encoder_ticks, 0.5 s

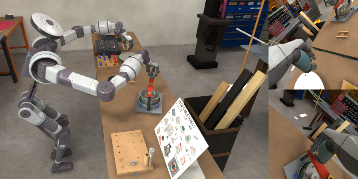R joints 104 42 -62 86 58 -76 33, 900 -226 187, 0 0 -100, 99 12 0, 6, tips -5 40 148, 31 56 151, 5 77 152. L joints 116 54 -81 68 106 -66 -35, 882 414 195, 0 1 -100, -71 71 0, 16, tips 21 -40 153, 30 -76 155, 6 -76 155. Torso joints 437. Base. Camera 208 -1744 1107, 28 79 -54, 95 -32 3
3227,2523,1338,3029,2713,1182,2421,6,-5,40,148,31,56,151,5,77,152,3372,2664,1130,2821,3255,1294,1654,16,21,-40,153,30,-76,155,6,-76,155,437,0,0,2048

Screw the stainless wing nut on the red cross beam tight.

3239,2511,1317,3033,2662,1149,2525,0,31,65,144,29,53,150,5,72,150,3370,2662,1130,2816,3257,1294,1650,16,21,-40,153,30,-76,155,6,-77,154,437,0,0,2048
